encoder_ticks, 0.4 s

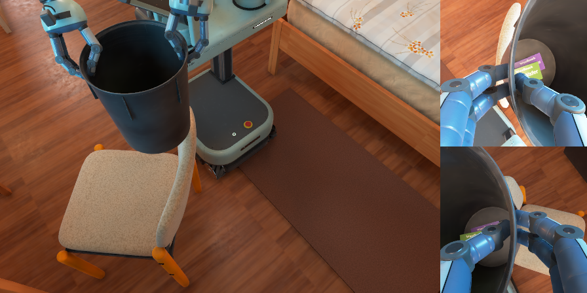R joints 69 133 113 29 -107 63, 324 -576 1172, 56 -17 -81, -43 -90 -11, 0, tips 0 -9 145, 12 6 146, -12 5 146. L joints -53 125 253 6 -98 109, 429 -376 1172, 19 -42 -89, -61 -76 22, 0, tips 0 7 145, 12 -8 146, -12 -7 146. Torso joints 496. Camera 929 -646 1681, -43 30 -85, 62 78 -4
2836,3564,113,2379,830,2770,0,0,-9,145,12,6,146,-12,5,146,1443,3468,253,2111,936,3288,0,0,7,145,12,-8,146,-12,-7,146,496

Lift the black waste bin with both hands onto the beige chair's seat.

2951,3480,96,2380,890,2706,0,0,12,132,12,-11,138,-12,-12,137,1369,3394,258,2118,1010,3272,0,0,-15,133,12,11,136,-12,8,138,496
